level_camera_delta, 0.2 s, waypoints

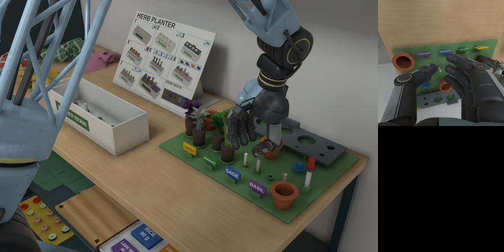R 149 520 783, -14 98 16, -61 -21 76, 19, tips 0 -22 176, 30 20 178, 0 20 178, -30 20 178. Base. Camera 662, 0 51 86, 100 0 0

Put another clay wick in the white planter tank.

R555515495501501500499t500500500i500500500m500500500r500500500 B500500500
